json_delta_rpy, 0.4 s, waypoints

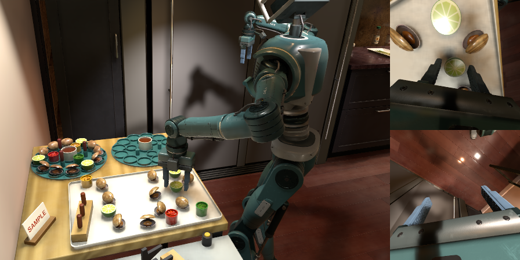R 324 -451 258, 0 0 -100, 0 100 0, 110. L 260 463 29, -1 0 -100, -99 -16 1, 58. Base. Camera -159 1307 671, 36 -83 -42, -91 -41 4

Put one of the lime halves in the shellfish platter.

{"left": {"position": {"x": 0.1, "y": 0.0, "z": 0.7}, "rotation": {"roll": 0.0, "pitch": -0.1, "yaw": 0.0}, "grip": 0.35}}
